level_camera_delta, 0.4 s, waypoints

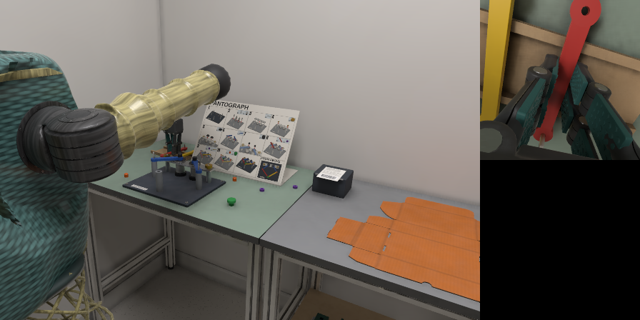R -287 534 1583, 1 100 0, -81 0 59, 15. Base. Camera 563, 1 34 94, 100 -3 0

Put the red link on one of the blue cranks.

R500460483500515500485 B500500500
